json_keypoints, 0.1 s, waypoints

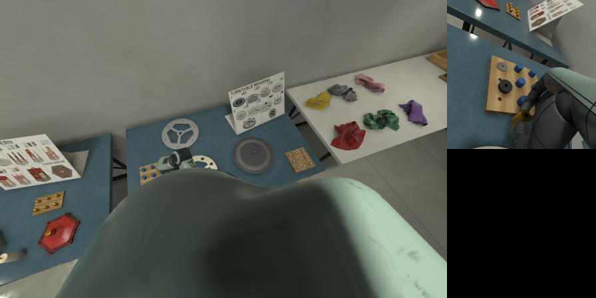R 488 114 829, 0 1 -100, 60 80 1, 4, tips 22 38 128, 24 71 131, 8 52 80, -13 49 71. Base. Camera 87 -30 1678, 41 -22 -89, -47 -88 0
{"arm": {"points": [488.1, 112.7, 949.2, 480.5, 103.9, 829.2, 495.2, 123.5, 829.3], "thumb": [21.8, 37.8, 128.3], "index": [24.1, 70.7, 130.8], "middle": [8.2, 52.1, 79.7], "ring": [-13.2, 48.7, 71.3]}, "base": [0.0, 0.0, 0.000]}

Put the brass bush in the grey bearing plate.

{"arm": {"points": [468.3, 43.9, 955.6, 460.2, 37.2, 835.7, 475.2, 50.4, 835.6], "thumb": [23.8, 45.8, 125.3], "index": [26.1, 61.8, 126.8], "middle": [8.2, 53.1, 76.7], "ring": [-13.2, 49.7, 68.3]}}
